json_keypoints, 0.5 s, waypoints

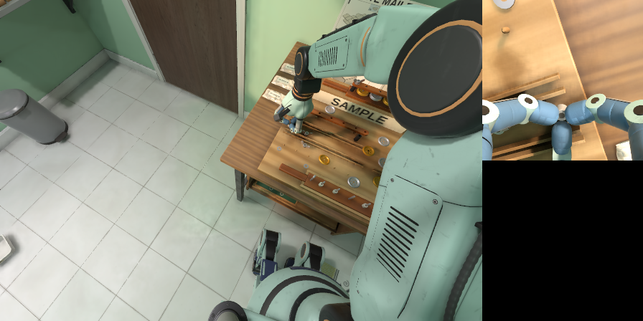R 470 180 34, -1 0 -100, 88 47 -1, 8, tips 0 -13 133, 10 5 133, -10 5 133. Base. Camera 37 228 615, 39 12 -91, 29 -96 0
{"arm": {"points": [471.0, 180.5, 154.4, 457.9, 173.4, 34.5, 482.6, 186.6, 34.3], "thumb": [0.0, -12.7, 132.5], "index": [10.4, 5.3, 132.7], "middle": [-10.3, 5.1, 132.6]}, "base": [0.0, 0.0, 0.000]}

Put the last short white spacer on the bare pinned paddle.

{"arm": {"points": [471.0, 180.4, 154.0, 453.5, 171.0, 34.1, 487.0, 189.0, 33.8], "thumb": [0.0, -16.9, 132.5], "index": [14.7, 8.2, 132.8], "middle": [-14.5, 8.0, 132.8]}, "base": [0.0, 0.0, 0.001]}
